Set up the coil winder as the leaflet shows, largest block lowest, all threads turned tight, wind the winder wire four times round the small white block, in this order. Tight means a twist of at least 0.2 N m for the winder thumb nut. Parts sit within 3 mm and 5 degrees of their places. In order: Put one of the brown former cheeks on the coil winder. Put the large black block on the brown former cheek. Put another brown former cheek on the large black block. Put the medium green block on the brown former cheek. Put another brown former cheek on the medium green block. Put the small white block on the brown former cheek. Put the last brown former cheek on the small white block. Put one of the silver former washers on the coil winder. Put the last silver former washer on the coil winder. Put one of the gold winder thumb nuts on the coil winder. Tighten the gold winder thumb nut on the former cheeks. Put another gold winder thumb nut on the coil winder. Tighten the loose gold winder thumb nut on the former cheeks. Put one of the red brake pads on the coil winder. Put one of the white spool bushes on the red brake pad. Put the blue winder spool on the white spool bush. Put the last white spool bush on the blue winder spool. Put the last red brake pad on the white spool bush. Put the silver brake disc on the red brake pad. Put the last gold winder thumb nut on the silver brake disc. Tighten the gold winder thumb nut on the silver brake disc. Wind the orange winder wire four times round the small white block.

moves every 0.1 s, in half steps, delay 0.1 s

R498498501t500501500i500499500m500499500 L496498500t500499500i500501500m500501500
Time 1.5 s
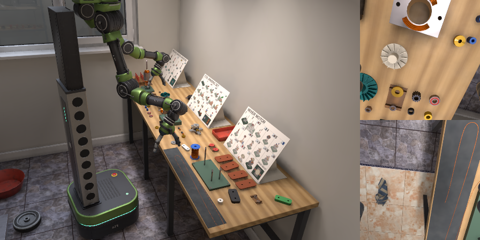C528 R488728602500600500585500553126t500425646i512574647m488574647e429664655 L456727832500600500416500446126t500575645i512426647m488426647e403641798

R508494507500502496500t500509500i500491500m500491500 L499496503501496497500t500491500i500509500m500509500
R522490516499506489500t500508502i500498501m500498501 L504492507503490494500t500492502i500502501m500502501
R544482531498512479500t500511503i500492502m500492502 L511488512508482489500t500489503i500508502m500508502
R563476543497516468500t500503499i500497499m500497499 L516482517512474485500t500497499i500504499m500504499
R577472552496520462500t500500498i500498499m500498499 L517480520517466480500i500503499m500503499
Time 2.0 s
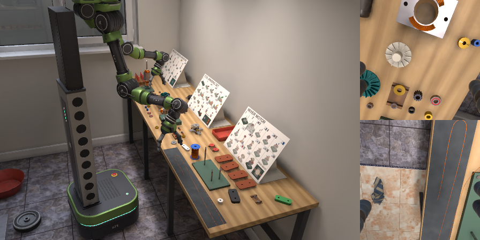C528 R493726605507600499586495550115t500435648i512567648m488567648e429664656 L458726833503600503419504441116t500565648i512432648m488432648e401642798

R583468558496522457500t500499497i500500498m500500498 L517476520517462477500t500501498i500501499m500501499
R583466563496524457500t500500499i500500499m500500499 L517470520517460476500t500499500i500501500m500501500
R582464565498524458500t500510502i500492501m500492501 L518464522512458476500t500488502i500510502m500510502
R586460573503526458500t500502500i500497500m500497500 L516458521512458476500t500498500i500503500m500503500
R587454581508526460500t500508501i500494501m500494501 L513456520509458475500t500494501i500504501m500504501
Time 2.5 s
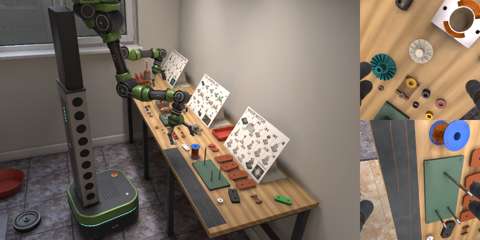C528 R510720616534594492588471537106t500439646i512562647m488562647e427665660 L462721838516597516439522424103t500560647i512439648m488439648e394649794

R584450587513528459500t500497499i500501499m500501499 L507454514509458475500t500488501i500509501m500509501
R577446591514528461500 L506450511507458474500t500504499i500498499m500498499
R567444594516528462500 L500446504505458475500t500507498
R560442597519528463500i500501500m500501500 L495442503503458476500
R551442602523530466500 L490438498500458475500
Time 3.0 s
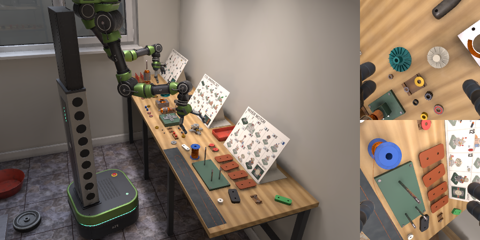C528 R527710634556582490582446516107t500438646i512562646m488562646e428665663 L465711840526593528469535411104t500561646i512440647m488440647e386655791

R544440606527530470500 L488434495498458474500
R536440608531530473500 L485432490495458473500
R528440609531530473500 L481428485492458472500
R518442612533530476500 L477426478491460473500
R511442616535528481500 L473422474488460473500
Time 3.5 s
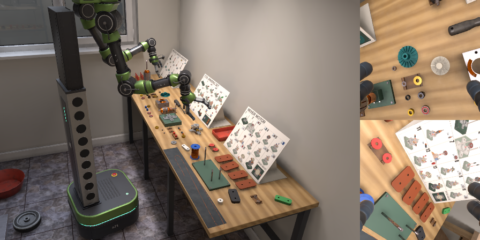C528 R537698655570571490570429488108t500437646i512562647m488562647e426666667 L462697839533588534503535406108t500563645i512438647m488438647e377660786

R501442617541526488500 L469418467486462473500
R493442619543526491500 L463412460485462472500
R484444619544526493500 L460410453482464471500
R476444621544524497500 L457408448481466472500
R467446621544522502500 L456410446479468473500
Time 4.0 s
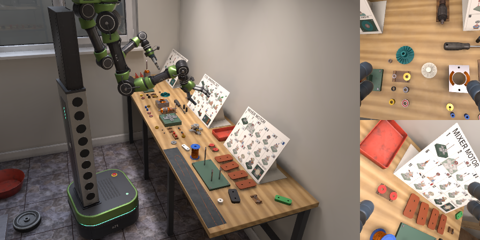C528 R537686680574567494558432456107t500437646i512562647m488562647e425666670 L456680832540585535534522409108t500563645i512438647m488438647e367664779

R458448622545520508500 L456414446477472474500
R448450620544518511500 L461428452479476477500
R438452618545516513500 L468444460484482482500
R429454614542514516500 L479462473489488488500
R424456610540512520500
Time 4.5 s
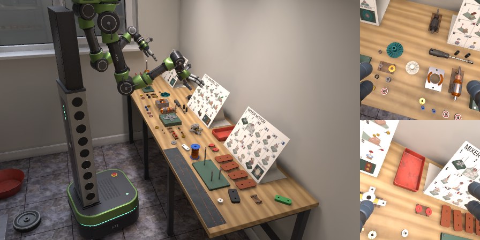C528 R528676705570571505553452430108t500437646i512562647m488562647e423667673 L449665822547582531552502415108t500563645i512438647m488438647e359667773

R421456603538510525500
R417456600537508528500
R416458594536506531500
R414460590536504531500
R425466576530502527500
